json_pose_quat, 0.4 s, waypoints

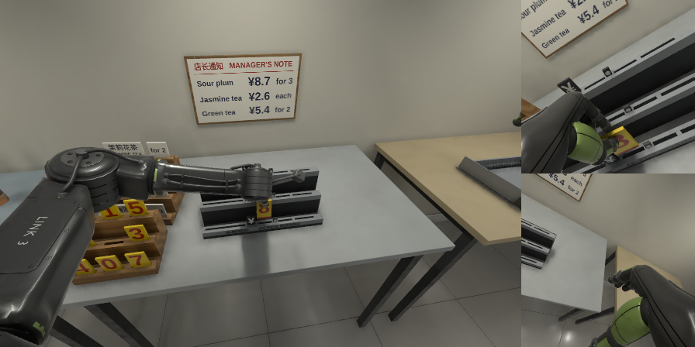R 412 -338 474, 0 0 -100, 100 0 0, 96, tips 15 -12 123, 21 106 124, 4 106 125, -13 107 122, -28 104 102. L 582 75 129, 15 -11 -98, -93 -35 -10, 0, tips 15 -37 124, 16 -53 125, 7 -44 64, -10 -42 58, -22 -42 53. Base. Head 9 37. Camera 109 11 604, 79 12 -61, 15 -99 0
{"right": {"position": [0.412, -0.338, 0.474], "rotation": [0.001, -0.708, -0.707, 0.000], "gripper": 0.096, "thumb": [0.015, -0.012, 0.123], "index": [0.021, 0.106, 0.124], "middle": [0.004, 0.106, 0.125], "ring": [-0.013, 0.107, 0.122], "little": [-0.028, 0.104, 0.102]}, "left": {"position": [0.582, 0.075, 0.129], "rotation": [0.003, 0.818, -0.568, 0.091], "gripper": 0.000, "thumb": [0.015, -0.037, 0.124], "index": [0.016, -0.053, 0.125], "middle": [0.007, -0.044, 0.064], "ring": [-0.010, -0.042, 0.058], "little": [-0.022, -0.042, 0.053]}, "base": [0.000, 0.000, 0.000], "head": [0.150, 0.651]}

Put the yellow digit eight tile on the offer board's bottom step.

{"left": {"position": [0.581, 0.071, 0.116], "rotation": [-0.001, 0.817, -0.568, 0.093], "thumb": [0.016, -0.043, 0.122], "index": [0.017, -0.047, 0.123], "little": [-0.021, -0.041, 0.052]}}
